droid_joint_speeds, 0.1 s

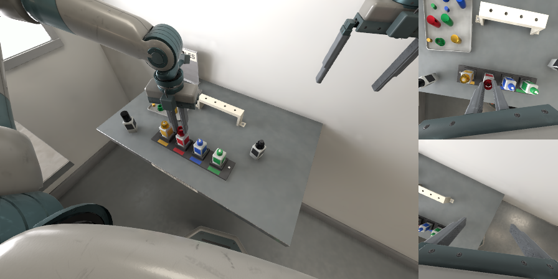R joints 120 42 -103 101 -68 93 -124, 583 -242 268, 0 0 -100, 0 -100 0, 128. L joints 117 43 -118 133 98 -70 86, 447 198 105, 0 0 -100, 3 -100 0, 23. Torso joints 671. Base. Camera 126 18 536, 56 14 -81, 25 -97 0

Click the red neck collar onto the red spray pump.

[0.00, 0.00, 0.00, 0.00, 0.00, 0.00, 0.00, 0.00, -0.04, -0.01, -0.02, 0.00, -0.06, 0.02, 0.02, 1.00, 0.000, 0.000, 0.000, 0.00]
